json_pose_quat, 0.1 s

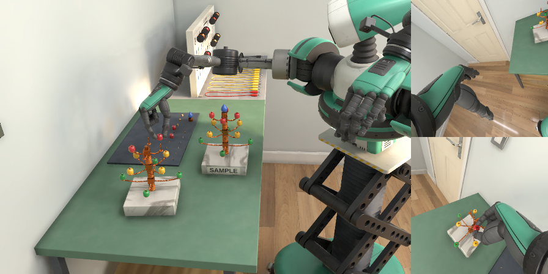R 649 -202 1045, 4 26 -97, 99 -16 0, 5, tips 15 32 124, 16 59 125, 7 45 63, -10 43 56, -22 42 51. L 401 269 1187, 0 0 -100, -100 0 0, 96, tips 15 12 123, 21 -106 124, 4 -106 125, -13 -107 122, -28 -104 102. Base. Camera 996 698 1537, -43 -77 -47, -86 51 -6
{"right": {"position": [0.649, -0.202, 1.045], "rotation": [0.085, -0.755, -0.642, -0.100], "gripper": 0.005, "thumb": [0.015, 0.032, 0.124], "index": [0.016, 0.059, 0.125], "middle": [0.007, 0.045, 0.063], "ring": [-0.010, 0.043, 0.056], "little": [-0.022, 0.042, 0.051]}, "left": {"position": [0.401, 0.269, 1.187], "rotation": [0.000, -0.707, 0.707, 0.000], "gripper": 0.096, "thumb": [0.015, 0.012, 0.123], "index": [0.021, -0.106, 0.124], "middle": [0.004, -0.106, 0.125], "ring": [-0.013, -0.107, 0.122], "little": [-0.028, -0.104, 0.102]}, "base": [0.000, 0.000, 0.000]}

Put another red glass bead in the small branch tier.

{"right": {"position": [0.654, -0.190, 1.043], "gripper": 0.000, "thumb": [0.017, 0.043, 0.121], "index": [0.018, 0.048, 0.122], "middle": [0.007, 0.045, 0.062], "ring": [-0.011, 0.043, 0.056], "little": [-0.021, 0.041, 0.051]}}
